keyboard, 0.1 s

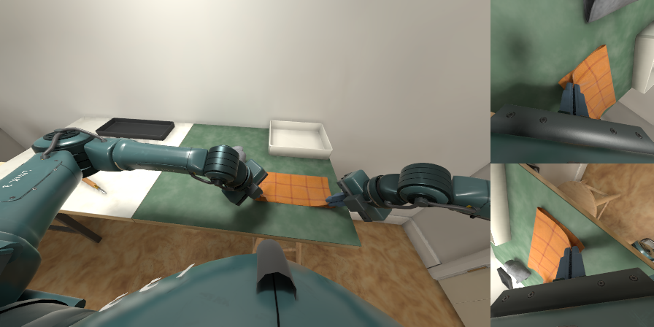R 251 407 264, -29 87 40, 53 50 -69, 2. L 37 405 293, 40 87 31, 68 -50 53, 2. Base. Camera 1176, 0 70 72, 100 0 0

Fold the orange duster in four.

R> x2 L> x2
